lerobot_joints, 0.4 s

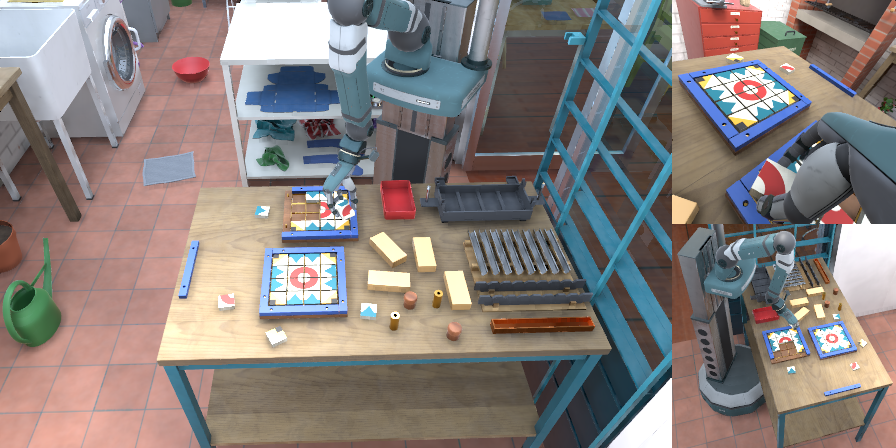R joints 4 55 141 -50 40, 421 11 92, 9 38 -92, 81 -56 -15, 23, tips 15 20 125, 15 70 125, 7 44 65. Torso joints 818. Base. Camera 1339 546 1067, -61 -37 -70, -52 85 0
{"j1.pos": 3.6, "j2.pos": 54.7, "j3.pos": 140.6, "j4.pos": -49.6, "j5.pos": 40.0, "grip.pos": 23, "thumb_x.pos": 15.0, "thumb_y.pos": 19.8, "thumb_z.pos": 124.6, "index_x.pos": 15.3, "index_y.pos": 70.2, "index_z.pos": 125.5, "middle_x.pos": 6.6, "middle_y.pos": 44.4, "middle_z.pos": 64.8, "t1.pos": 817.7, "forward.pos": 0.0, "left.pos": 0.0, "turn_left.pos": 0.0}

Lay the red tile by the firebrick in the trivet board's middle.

{"j1.pos": 21.8, "j2.pos": 56.7, "j3.pos": 138.0, "j4.pos": -44.6, "j5.pos": 38.5, "grip.pos": 8, "thumb_x.pos": 16.0, "thumb_y.pos": 27.2, "thumb_z.pos": 123.6, "index_x.pos": 15.9, "index_y.pos": 63.2, "index_z.pos": 124.7, "middle_x.pos": 6.6, "middle_y.pos": 44.5, "middle_z.pos": 64.8, "t1.pos": 817.7, "forward.pos": 0.1, "left.pos": 0.0, "turn_left.pos": 0.0}
